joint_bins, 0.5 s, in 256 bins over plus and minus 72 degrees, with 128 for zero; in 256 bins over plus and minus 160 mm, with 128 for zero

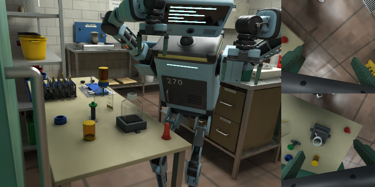R joints 157 22 -87 91 -54 104 -105, 426 -71 360, 0 0 -100, 0 100 0, 110. L joints 14 130 37 117 131 -86 44, 393 299 282, 0 0 -100, 0 100 0, 110. Torso joints 369. Base. Camera 1355 336 472, -86 -42 -29, -45 89 4

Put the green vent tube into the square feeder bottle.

121 146 124 142 120 125 128 113 128 128 128 128 128 128 128 255 128 128 128 128
